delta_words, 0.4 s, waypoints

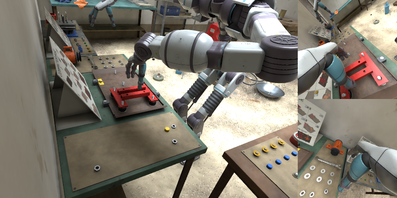R -271 351 1341, 0 100 0, -95 0 -31, 119, tips 21 -14 152, 30 130 154, 6 130 155. L -13 479 845, -3 100 -2, 44 0 -90, 97, tips 22 0 153, 33 -117 155, 9 -116 155. Base. Camera 608, 7 57 82, 99 -12 0

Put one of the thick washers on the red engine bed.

R right 0 tipaway 0 close 2t500500500i497500500m500482500 L up 2 tipaway 0 open 1t500500500i500501500m501500500 B501501500
